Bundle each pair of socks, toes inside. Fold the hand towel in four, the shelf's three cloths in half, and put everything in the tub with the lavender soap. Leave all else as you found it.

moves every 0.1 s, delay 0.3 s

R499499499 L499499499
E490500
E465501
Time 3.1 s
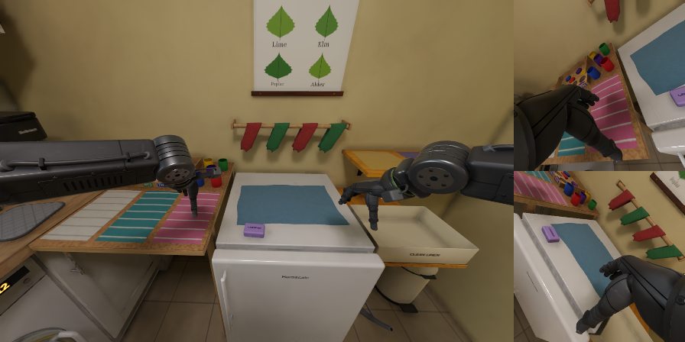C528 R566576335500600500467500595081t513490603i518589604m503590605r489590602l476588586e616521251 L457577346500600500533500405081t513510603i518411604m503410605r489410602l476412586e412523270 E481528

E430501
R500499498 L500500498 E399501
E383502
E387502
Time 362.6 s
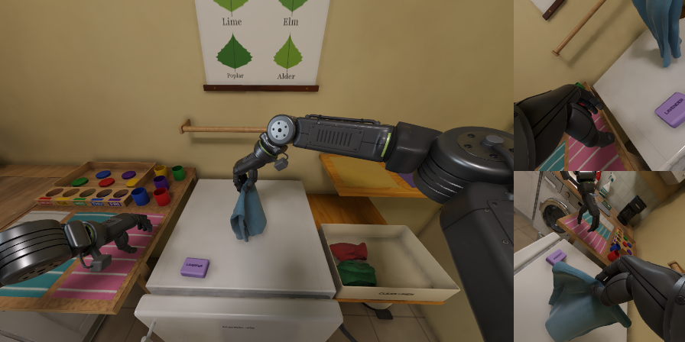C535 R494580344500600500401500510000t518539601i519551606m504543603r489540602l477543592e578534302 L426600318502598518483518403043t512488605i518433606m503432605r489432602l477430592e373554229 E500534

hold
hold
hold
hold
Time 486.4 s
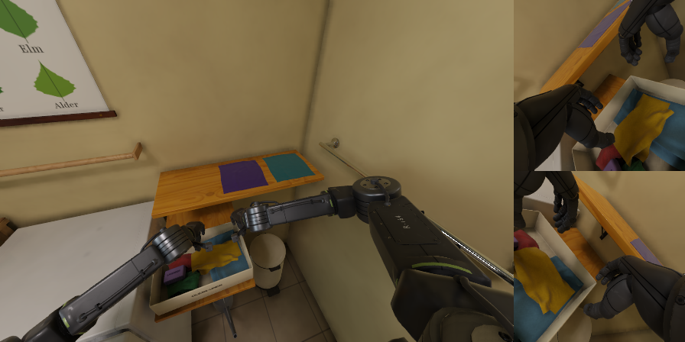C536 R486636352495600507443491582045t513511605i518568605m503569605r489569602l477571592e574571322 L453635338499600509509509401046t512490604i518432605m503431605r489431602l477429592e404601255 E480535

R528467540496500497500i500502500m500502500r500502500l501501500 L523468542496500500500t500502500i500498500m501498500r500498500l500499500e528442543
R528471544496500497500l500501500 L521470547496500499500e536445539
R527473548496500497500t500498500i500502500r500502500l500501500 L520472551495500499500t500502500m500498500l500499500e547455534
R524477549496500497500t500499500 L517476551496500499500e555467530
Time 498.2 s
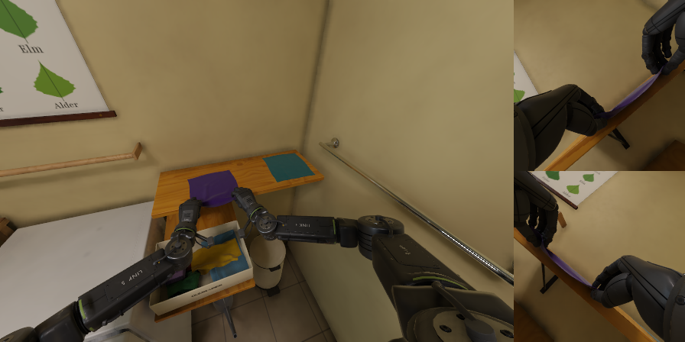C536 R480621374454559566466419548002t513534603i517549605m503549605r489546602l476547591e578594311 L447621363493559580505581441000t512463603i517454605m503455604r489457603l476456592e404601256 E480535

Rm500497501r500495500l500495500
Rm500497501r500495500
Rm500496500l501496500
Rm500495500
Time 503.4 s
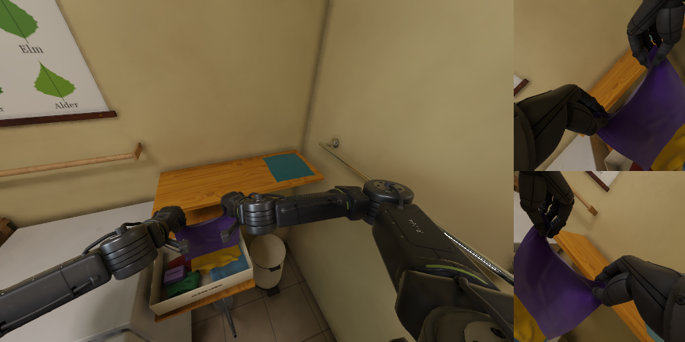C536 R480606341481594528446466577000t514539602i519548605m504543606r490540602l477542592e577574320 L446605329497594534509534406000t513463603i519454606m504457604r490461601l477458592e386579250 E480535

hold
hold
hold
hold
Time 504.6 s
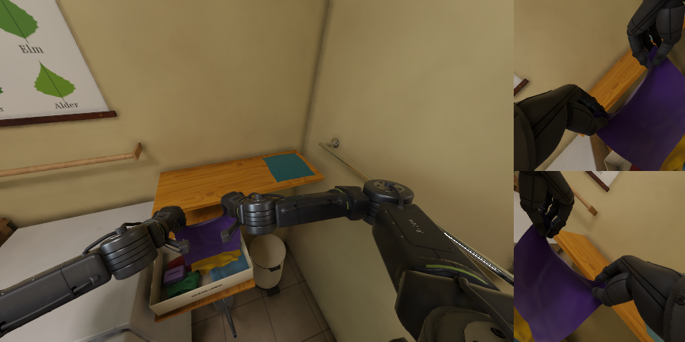C536 R480606341481594528446466577000t514539602i519548605m504543606r490540602l477542592e577574320 L446605329497594534509534406000t513463603i519454606m504457604r490461601l477458592e386579250 E480535

hold
hold
hold
hold
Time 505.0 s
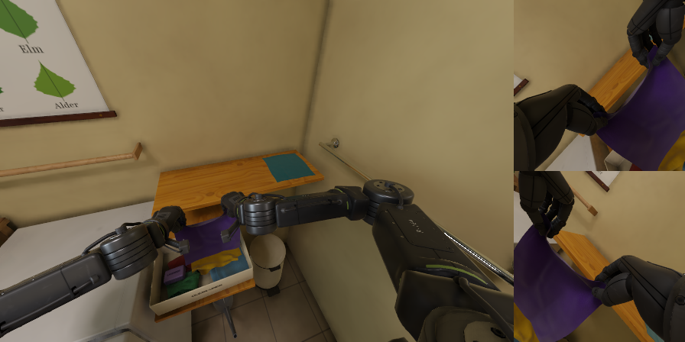C536 R480606341481594528446466577000t514539602i519548605m504543606r490540602l477542592e577574320 L446605329497594534509534406000t513463603i519454606m504457604r490461601l477458592e386579250 E480535

R501513500499500499500 L500513500499500500500e501502500
R501527501497500499500 L501526501498500500500
R501537502497500498500 L501536503497500500500
R500537503497500498500 L501536504496500500500
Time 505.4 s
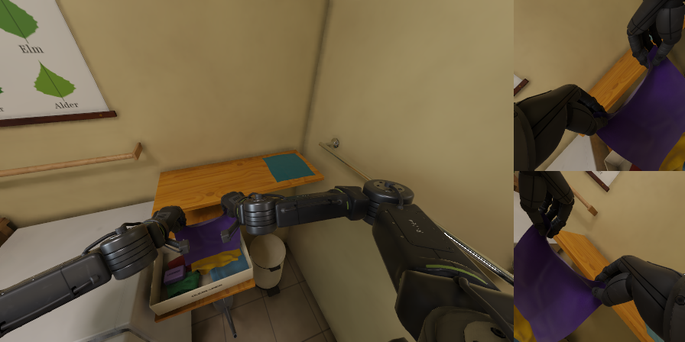C536 R480606341481594528446466577000t514539602i519548605m504543606r490540602l477542592e577574320 L446605329497594534509534406000t513463603i519454606m504457604r490461601l477458592e386579250 E480535

R500535504497500498500 L500533505496500500500
R500532504497500498500 L499529505496500499500
R499528504497500498500 L498525506497500499500
R499524505497500498500e494506500 L497522507497500500500
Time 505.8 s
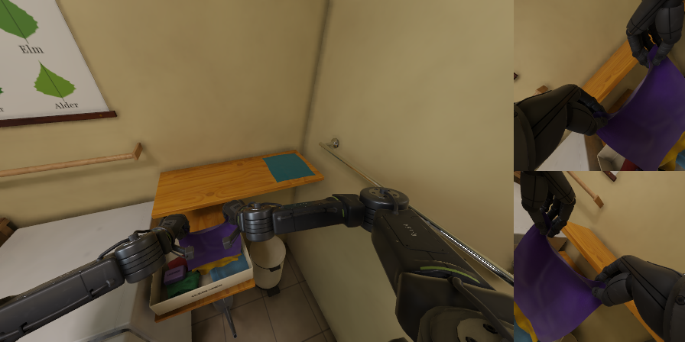C536 R480618342483595525446470578000t514539602i519548605m504543606r490540602l477542592e576578319 L447617330497595530509530405000t513462603i519454606m504457604r490461601l477458592e388583249 E480535

R497521506e493504501 L497519508497500500500
R497520508498500498500 L497517510
R497519509 L496517511498500500500
R496518511 L495517513i498514494e505503506
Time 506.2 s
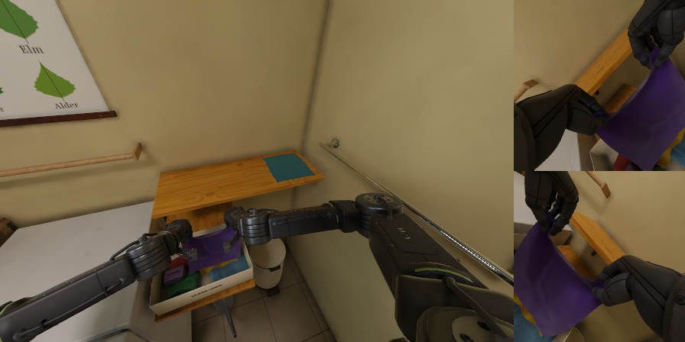C536 R479627344485597521445474579000t514539602i519548605m504543606r490540602l477542592e575582318 L446626333498597526509526404000t513462603i519454606m504457604r490461601l477458592e390586250 E480535

R495518513 L495517514e505502507
R494517516 L494517516
R494517518 L494518517
R494517518 L493517517
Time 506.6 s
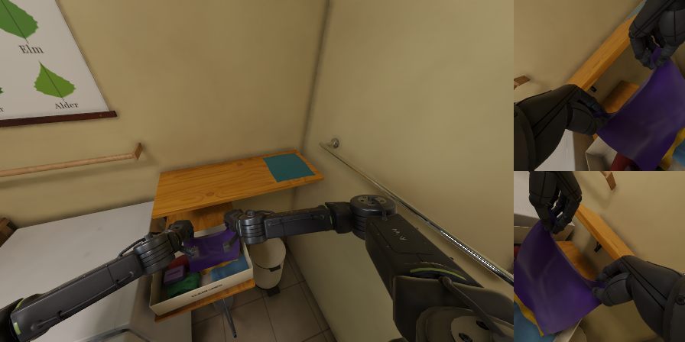C536 R478634347486597520444476580000t514539602i519548605m504543606r490540602l477542592e573584318 L444632337498597524509524403000t514462603i519454606m504457604r490461601l477458592e391588251 E480535

R493517518 L494517517
R494517518 L493517518
R493517519 L493517519
R493517520 L492517520
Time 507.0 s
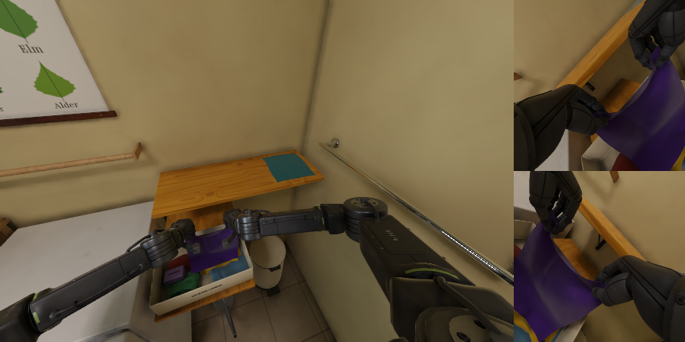C536 R476641354486597520444476580000t514539602i519548605m504543606r490540602l477542592e569587318 L442638343498597523509523403000t514462603i520454606m504457604r490461601l477458592e394590254 E480535

R493517518 L493517518
R494517516 L494517516501500500500
R496518510e488506499 L497518510
R499519505501500501500e491508498 L499519504502500500500
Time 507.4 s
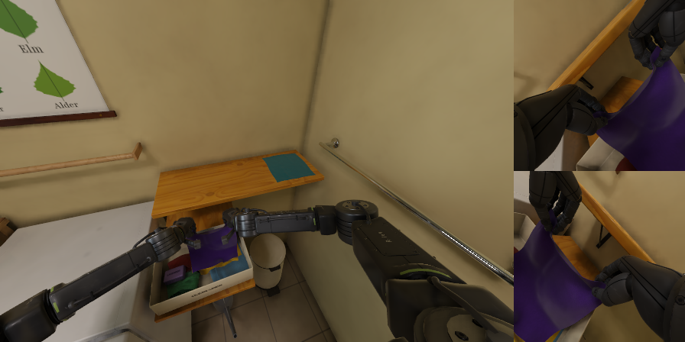C536 R473646360486597520444476580000t514539602i519548605m504543606r490540602l477542592e565589318 L440644349498597523509523403000t514462603i520454606m504457604r490461601l477458592e397591257 E480535

R500521499502500502500e494511495 L501521497502500500500
R502522496 L502522494503500500500
R502520494503500502500 L503520491503500500500
R503518493 L504518489503500500500
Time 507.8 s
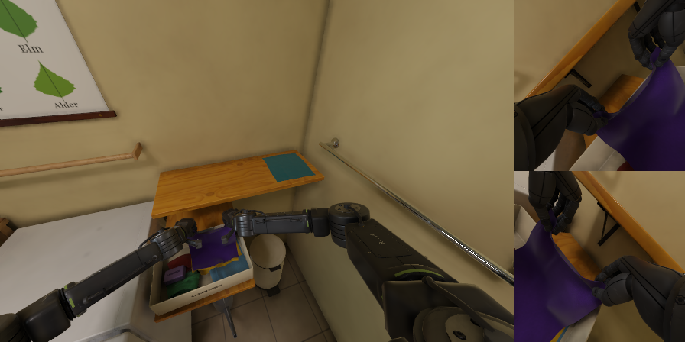C536 R472653364486597520444475579000t514539602i519548605m504543606r490540602l477542592e561591318 L439650353498597524509524403000t514462603i520454606m504457604r490461601l477458592e400594258 E480535

R503515490503500502500 L505515486503500501500
R505513487 L506514483503500501500e500510490
R506511483502500501500 L507511480
R507509481502500501500 L508509478502500500500
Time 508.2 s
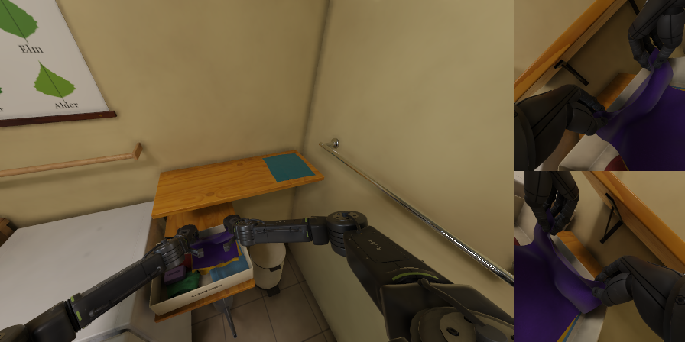C536 R473660362484596523445472579000t514539602i519548605m504543606r490540602l477542592e561596315 L440657350498596527509528404000t514462603i520454606m504457604r490461601l477458592e402599256 E480535

R505505485 L506505483
hold
hold
R501500499
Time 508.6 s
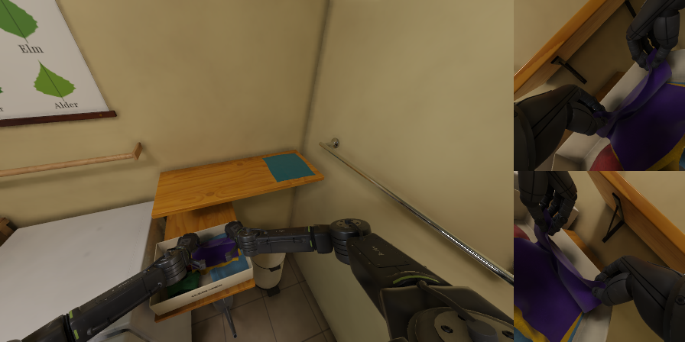C536 R475663357482595525445469578000t514539602i519548605m504543606r490540602l477542592e564600312 L442661344498595530508530405000t514462603i520454606m504457604r490461601l477458592e401603251 E480535

hold
hold
hold
R500504498 L501503497501500500500
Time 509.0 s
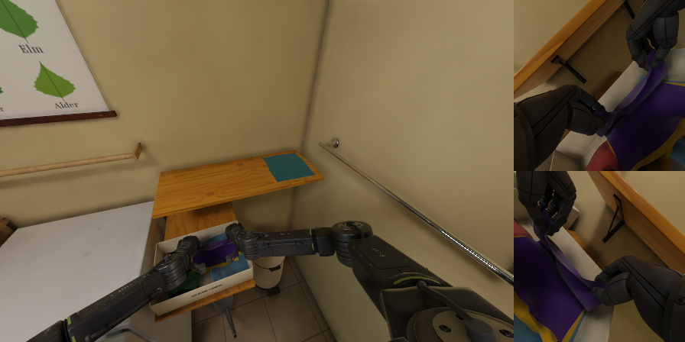C536 R475664356482595525446469578000t514539602i519548605m504543606r490540602l477542592e564601311 L442661343498595530508530405000t514462603i520454606m504457604r490461601l477458592e401603250 E480535

R500510497501500501500 L502507495502500500500
R500514496502500501500 L502511494
R501515496502500502500 L502511494503500500500
R501515495502500502500 L502511494
R501514496502500502500 L502511494503500501500
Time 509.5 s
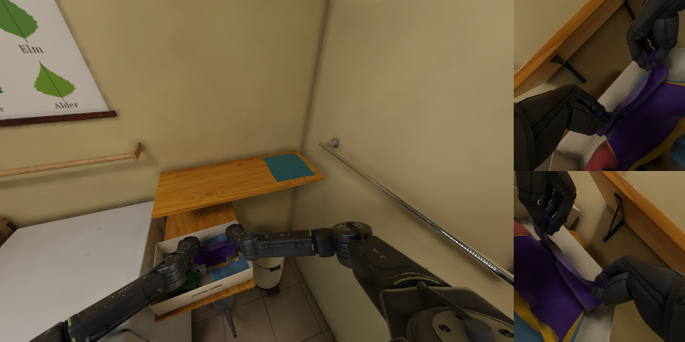C536 R475665356482595526446469578000t514539602i519548605m504543606r490540602l477542592e564602311 L442662342498595531508531405000t514462603i520454606m504457604r490461601l477458592e401604250 E480535

R500515495502500501500e495509494 L502511494
R500515496502500501500e494508494 L502511494503500501500
R501515496503500501500 L502511495503500500500
R501514497 L502510495
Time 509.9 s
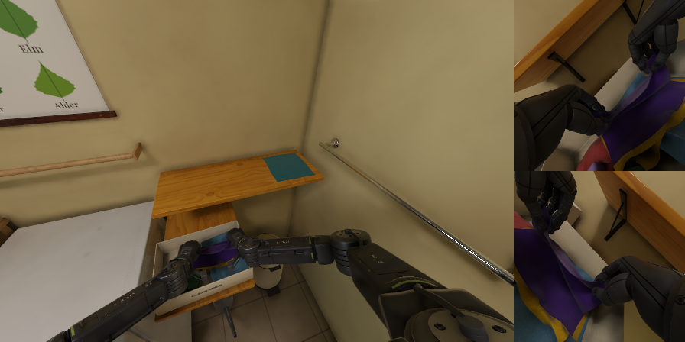C536 R475670355480594528446466577000t514539602i519548605m504543606r490540602l477542592e563606308 L443666341498594534508534406000t514462603i520454606m504457604r490461601l477458592e403607247 E480535

R501510496502500501500 L502507496
L501503497501500500500
hold
hold
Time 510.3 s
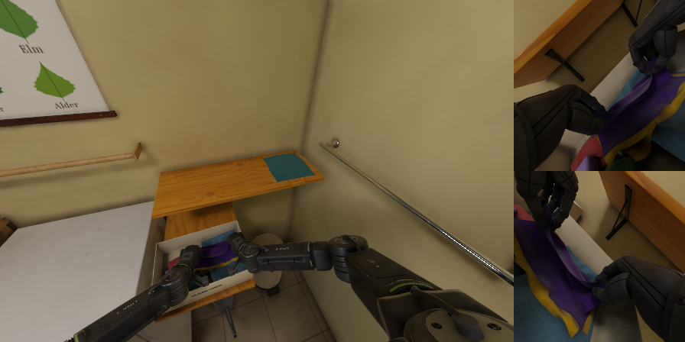C536 R475676354479593530447463576000t514539602i519548605m504543606r490540602l477542592e562609306 L443670340497593536508537407000t514462603i520454606m504457604r490461601l477458592e405610245 E480535

hold
R500499500499500500500 L501500500499500500500i497513495
R500500499498500499500t501509496i498493497m500496497r499502500l500502500 L501500499498500500500t501489495i497509496m500501499r500498500l499498500
Rt500498500i499498499m499502499r499507500l499507500 Lt499500500i498502499m500496501r499493501l499496500
R501501498498500498500t499491502i499501500m499506499r500509500l500508500 L500500498498500500500t499506501i498498499m500495501r500492501l500494500
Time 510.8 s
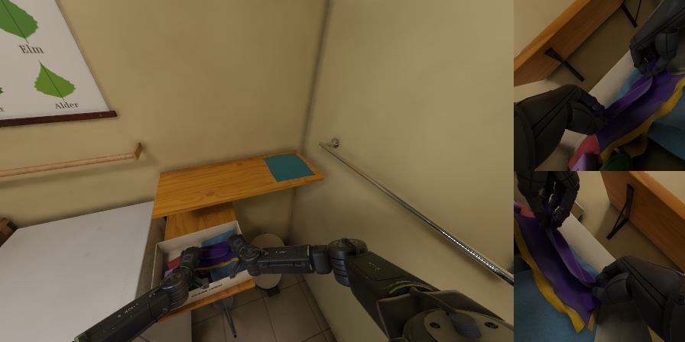C536 R475677353479593531447462576000t514539602i519548605m504543606r490540602l477542592e561610305 L444671339497593537508537408000t514462603i520454606m504457604r490461601l477458592e405610245 E480535

R501500498498500498500t499486503i500504501m499510500l500508500 L500499498497500500500t500512502i499494500m500491502r500492500l500491500
R501500498497500498500i500503501m500507500r500505500l501505500 L501499498497500500500t500510502i499496500m500495501r500495500l501495500
R501499498497500498500t500491501i500505500m500507500r500507500l500507500 L501499498496500500500t500509501i500493500m500493500r500492500l500492500
R501499497497500498500t500497500i500502500m500502500r500504500l500504500 L501499497496500499500t500503500i500498500m500498500r500496501l500496500
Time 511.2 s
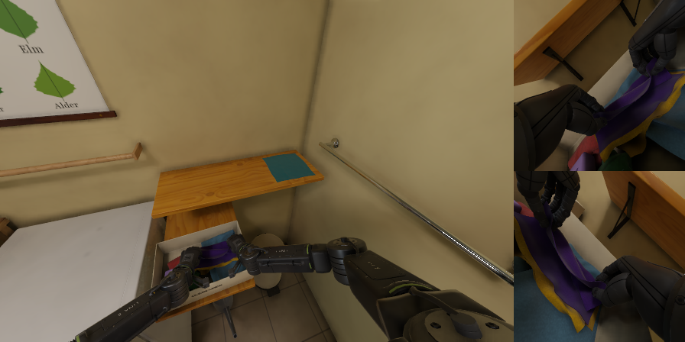C536 R475677353480593529446465577000t513537602i518548605m503545605r489546602l476547592e561609305 L444671339497594535508535407000t513464603i518454605m504454604r490455602l476455592e405610245 E480535

R501499496497500498500t500496500i500505500m500504500r500506500l500506500 L501499497496500499500t500505500i500495500m500495500r500493500l500493500
R501499496497500498500t500498500i500503500m500502500r500503500l500503500 L501498497497500500500t500501500i500498500m500498500r500497500l500497500
R501498496497500498500t500496500i500505500m500505500r500505500l500505500 L502499497497500500500t500505500i500495500m500495500r500494500l500494500
R501498496497500498500t500498500i500502500m500502500r500502500l500502500 L502499496496500500500t500502500i500498500m500498500r500498500l500498500
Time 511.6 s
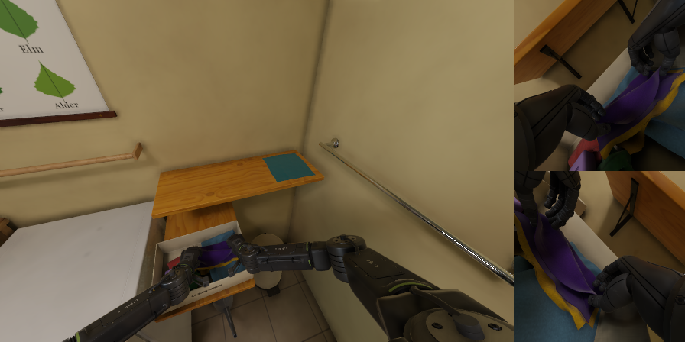C536 R475677353482595526446468578016t512525605i518553605m503554605r489553602l477555592e561608306 L444672338497595531508531405015t513475605i518447605m504447605r490447602l477446592e404609246 E480535

R501498496497500498500t500495500i500504500m500505500r500505500l500505500 L502499496496500500500t500505500i500495500m500495500r500495500l500495500
R501499495497500498500i500503500 L501498496496500500500
L501498497
Rr500501500
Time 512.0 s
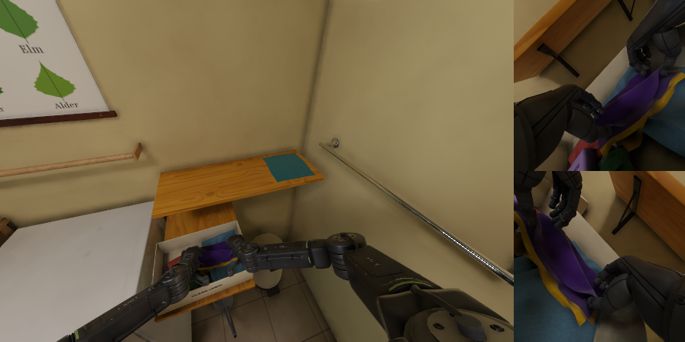C536 R476677352484596523445472579023t512522604i518557605m503557605r489558602l477559592e561607307 L444671337498596528508528404023t512478605i518443605m504443605r490442602l477441592e404608247 E480535

Lt500501500
hold
hold
hold
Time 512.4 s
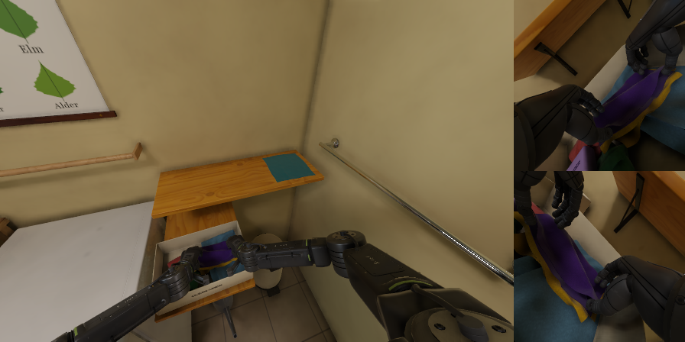C536 R476677350486597520445476580030t512518604i518560605m503561605r489561602l477563592e561606308 L445671336498597524508524403029t512481605i518440605m504439605r490439602l477438592e403607248 E480535

R501496495498500499500t500499500i500501500m500501500r500501500l500501500 L502497496498500499500t500501500i500498500m500499500r500499500l500498500
R503493491496500497500t500498500i500503500m500502500r500502500l500502500 L503494492496500499500t500503500i500497500m500498500r500498500l500497500e495492504
R504489489495500496500l500502500 L504490490494500499500m500498500r500498500
R504485490495500496500t500497500m500502500r500502500l500503500 L503488490494500500500m500498500r500498500l500498500
R504480492i500502500m500502500r500502500 L502483492495500500500t500502500i500498500m500498500r500498500l500498500
R504474494498500498500t500497500i500502500m500502500r500502500l500502500e508484511 L502479493t500502500i500498500m500498500r500498500l500498500
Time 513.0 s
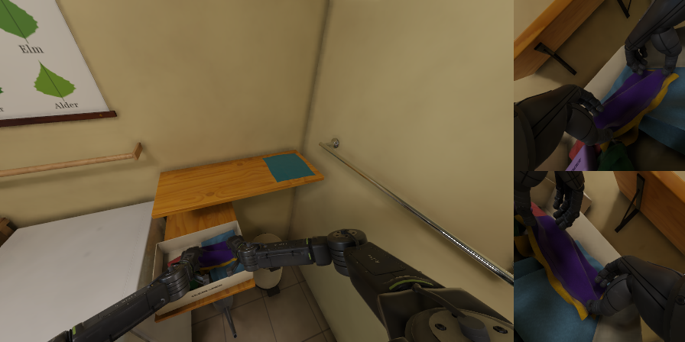C536 R476676349488598517444479580033t512517604i518562605m503562605r489563602l477564592e562605309 L445670335499598522509522403033t512483605i518438605m504438605r490438602l477436592e403606248 E480535

R504467495498500499500i500502500m500502500r500503500l500502500e510480512 L501473494498500500500t500503500i500497500m500497500r500497500l500498500
R505460496498500499500t501498500i500502500m500502500l500502500 L501469495498500500500i500498500l500498500
R505453497498500499500t501497500i500503500m500503500r500503500l500503500 L500463496498500500500t501503500i500497500m500497500r500497500l500497500
R505451499i500502500 L500462497498500500500i500498500
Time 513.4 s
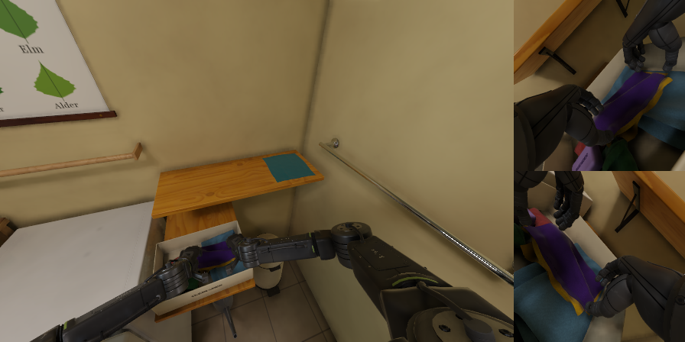C536 R478669346491599514444483581038t512514604i518565605m503564605r489565602l477567592e564601311 L446664332499599517509517402037t512486605i518435605m504436605r490435602l477433592e400602249 E480535

R504463499499500499500 L499471498
R502479499 Lt500501500
L500494499
hold
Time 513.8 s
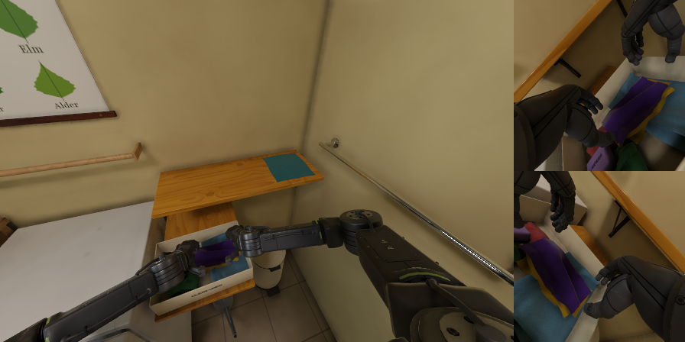C536 R479654346491599512444485581043t513511604i518567605m503567605r489568602l477570592e569594315 L446653331499599514509515401043t513488605i518433605m503433605r490432602l477430592e396598249 E480535

hold
hold
R496501501499506500500t500501500m500499500r500499500l500499500 L497498498499500500500
R492502503498512500500m501500500 L494497497m500499500r500499500
R489504505497517499500t500506500i500497500m500499500e475508502 L491496496
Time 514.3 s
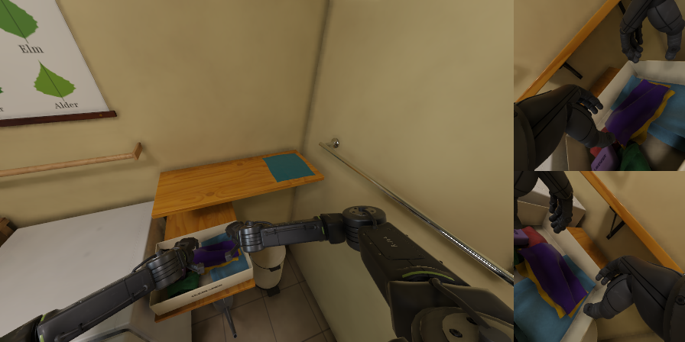C536 R480651346492599512444486581044t513511604i518567605m503568605r489568602l477570592e570591316 L446650331499599514509514401044t513489605i518432605m503432605r490432602l477430592e395596249 E480535

R489506505497519499500t500502500i500498500m500498500r500498500l500499500e472509501 L490495496t500501500i500499500l500499500
R490509505498520499500t500506500i500497500r500499500e471510500 L490495496499500499500
R491511504498520499500t500499500i500499500r500498500l500499500 L490494496r500499500
R492513504498519499500r500499500 L491494496e493490498
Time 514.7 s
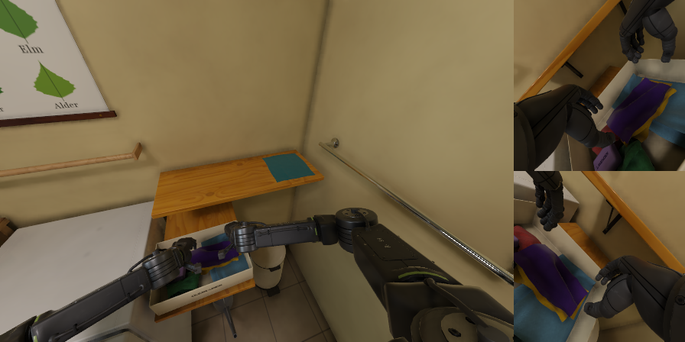C536 R477652347494599509457489590039t513514604i518565605m503567605r489567602l477569592e563594316 L443649330499599513509513401045t513489605i518432605m503432605r490431602l477430592e393595248 E480535

R493514504497519499500t500498500m500499500r500499500l500498500 L491494496499500500500t500501500i500499500m500499500l500499500e493490498
R494516503497519499500 L491494497
R495518503498519499500t500501500i500499500m500499500r500499500 L491494497498500500500t500501500i500499500m500499500r500499500
R496519503498518499500t500505500i500497500 L491493497t500501500i500499500m500499500
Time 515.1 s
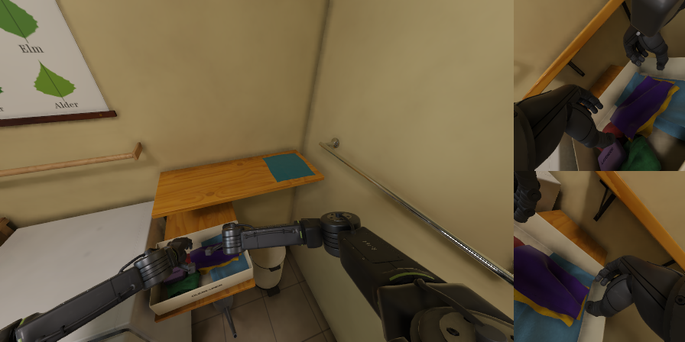C536 R474656349497600508476492597038t513514604i518564605m503565605r489565602l477568592e557597316 L440648329500599512509512401046t513490605i518432605m503431605r490431602l477429592e392593247 E480535

R498520503498515499500t500501500i500499500m500499500 L491493497t500502500i500498500m500498500r500498500l500499500
R499524504497510500500 L491492497499500500500
R500528503497505500500i500501500 L491492497t500502500i500498500m500498500r500498500l500498500
R500530502497502500500 L492492498499500500500
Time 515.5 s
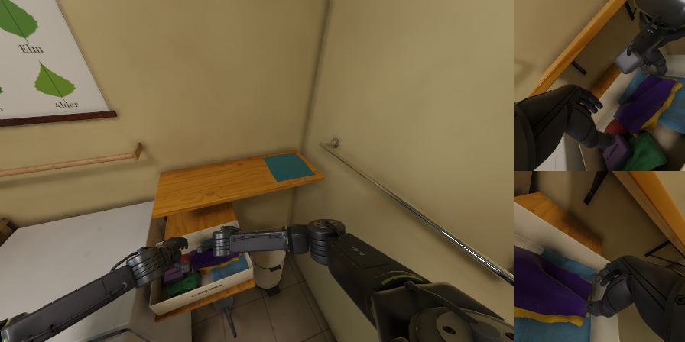C536 R472662350500600505497495600035t513516605i518563605m503564605r489565602l476566592e548601313 L437646329500599510509510401048t513491605i518431605m503430605r489430602l477428592e389590246 E480535

R500528502498500500500 L494494498
R500525500 L496495499499500500500
R501520500e491504495 L497496498
R501515499e493502497
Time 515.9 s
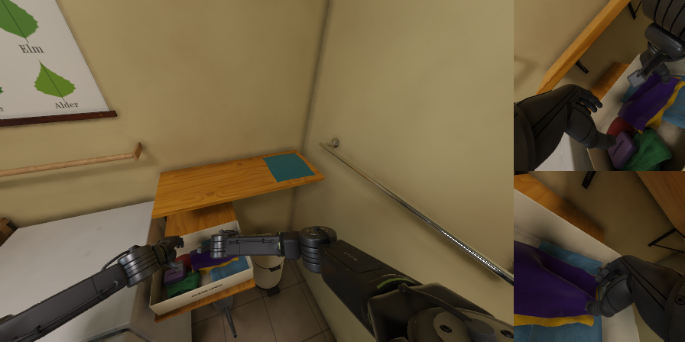C536 R472672351500600501504499600036t513515605i518563605m503564605r489565602l476566592e542604310 L434644328500600509509509401051t513493605i518429605m503428605r489428602l476426592e388588244 E480535

R502512500
R501507499
hold
hold
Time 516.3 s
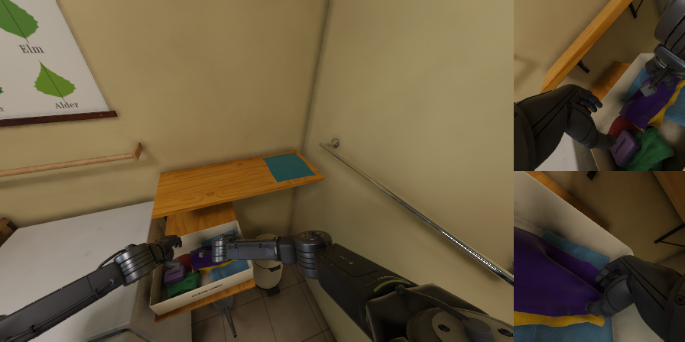C536 R472679351500600500503500600036t513515605i518563605m503564605r489565602l476566592e540606308 L433643328500600509509508401052t513493605i518428605m503428605r489428602l476426592e387587243 E480535

hold
R501501500
R501503500500501500500r500499500
R501505500
R500505499
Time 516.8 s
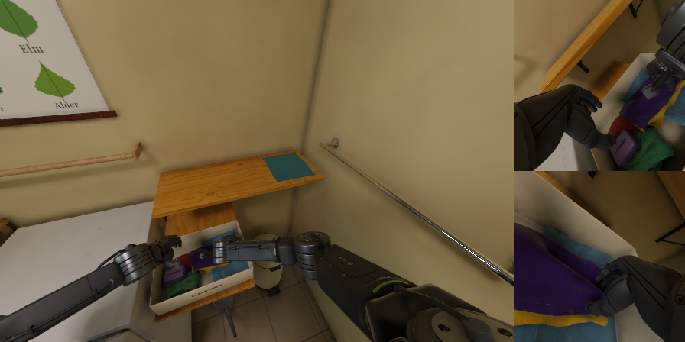C536 R472680351500600500503500600036t513515605i518563605m503564605r489565602l476566592e539607308 L433643328500600508509508401052t513493605i518428605m503428605r489428602l476426592e387587243 E480535

hold
R501501499
hold
hold
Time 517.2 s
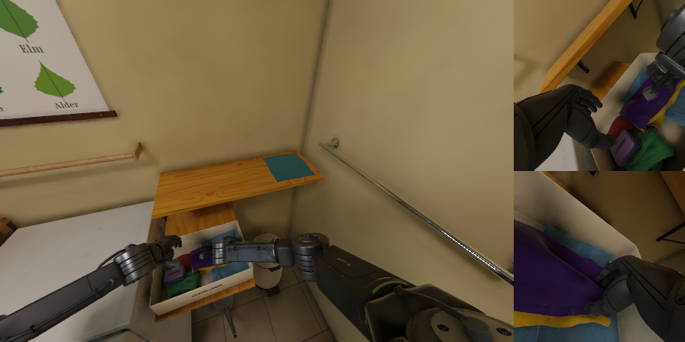C536 R472682351500600500504500600036t513515605i518563605m503564605r489564602l476566592e538607307 L433643327500600508509508401052t513493605i518428605m503428605r489428602l476426592e387587243 E480535

hold
R501501500t500501500i500499500r500499500l500498500
Rr500499500l500499500
R501502500500501500500r501500500
R501502499r500501500
hold
